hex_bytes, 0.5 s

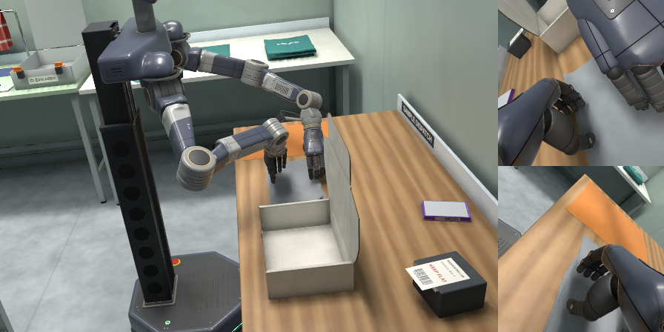R -7 832 1490, 0 100 0, -2 0 100, 46, tips 15 16 124, 21 78 125, 4 78 125, -12 78 121, -27 80 109. L 126 832 1494, 0 100 0, -2 0 100, 46, tips 15 -16 124, 21 -77 125, 4 -77 125, -13 -78 121, -27 -80 109. Base. Camera 860, -5 47 88, 99 10 0

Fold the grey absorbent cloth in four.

80180788580080080083C7FF80280D800800800800800800800800800800800800801807892800800800847800800800800800800800800800800800800800800800800800800
